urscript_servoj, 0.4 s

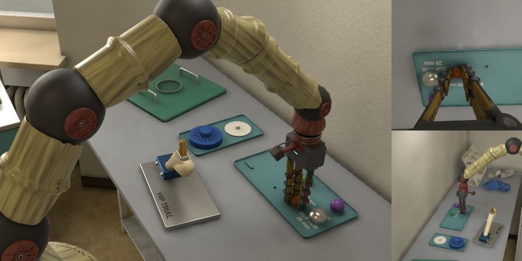R joints -8 34 24 75 0 47 6, 697 90 927, 0 0 -100, -3 100 0, 26. Torso joints 264. Base. Camera 53 -625 1759, 37 74 -56, 89 -45 0
servoj([-0.1336, 0.5934, 0.4257, 1.3070, -0.0018, 0.8126, 0.1087])
rq_move(205)
set_torso([0.264])
set_base([0.000, 0.000, 0.0000])

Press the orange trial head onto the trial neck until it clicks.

rq_move(254)
